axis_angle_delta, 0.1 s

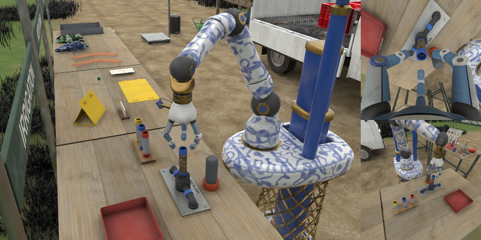R 438 130 195, -1 1 -100, -99 -14 1, 54, tips 0 -35 146, 31 17 146, -30 18 146. Base. Camera 713 982 743, -26 -85 -46, -95 30 0

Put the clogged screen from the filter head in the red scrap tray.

position: 0.0 -0.1 -1.0; gripper: 5.2; thumb: 0.0 0.2 0.0; index: -0.2 -0.1 0.0; middle: 0.2 -0.1 0.0
base: 0.0 0.0 0.0
